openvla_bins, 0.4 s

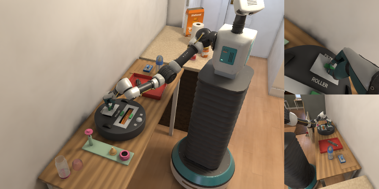R -205 82 1517, 0 78 62, -93 -24 29, 1, tips 15 34 124, 16 56 127, 7 44 63, -10 41 57, -22 42 51. Base. Camera 1126, 1 -78 -62

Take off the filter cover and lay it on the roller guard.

165 131 111 128 128 128 0 126 116 136 125 141 137 128 128 128 127 129 127 128 128 128 128 128 128
